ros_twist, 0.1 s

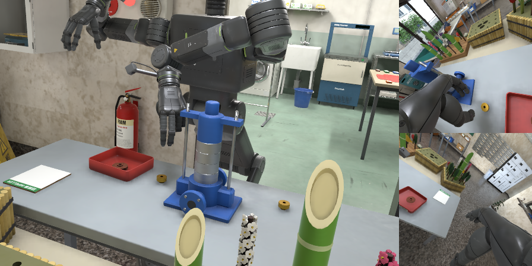R 291 -340 323, 0 0 -100, 100 0 0, 96, tips 15 -12 123, 21 106 124, 4 106 125, -13 107 122, -28 104 102. L 426 93 132, 0 0 -100, -72 -69 0, 39, tips 15 -20 124, 23 -73 125, 6 -74 125, -10 -40 66, -21 -39 60. Base. Camera 1184 612 455, -83 -45 -31, -50 86 7

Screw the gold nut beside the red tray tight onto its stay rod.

right_twist: {linear: {x: 0.000, y: 0.000, z: 0.000}, angular: {x: 0.00, y: 0.00, z: 0.00}}
right_gripper: {position: 0.096}
right_thumb: {thumb_x: 0.000, thumb_y: 0.000, thumb_z: 0.000}
right_index: {index_x: 0.000, index_y: 0.000, index_z: 0.000}
right_middle: {middle_x: 0.000, middle_y: 0.000, middle_z: 0.000}
right_ring: {ring_x: 0.000, ring_y: 0.000, ring_z: 0.000}
right_little: {little_x: 0.000, little_y: 0.000, little_z: 0.000}
left_twist: {linear: {x: 0.000, y: -0.003, z: -0.202}, angular: {x: 0.00, y: 0.00, z: 0.00}}
left_gripper: {position: 0.039}
left_thumb: {thumb_x: 0.000, thumb_y: 0.000, thumb_z: 0.000}
left_index: {index_x: 0.000, index_y: 0.000, index_z: 0.000}
left_middle: {middle_x: 0.000, middle_y: 0.000, middle_z: 0.000}
left_ring: {ring_x: 0.000, ring_y: 0.000, ring_z: 0.000}
left_little: {little_x: 0.000, little_y: 0.000, little_z: 0.000}
cmd_vel: {linear: {x: 0.000, y: 0.000}, angular: {z: 0.00}}
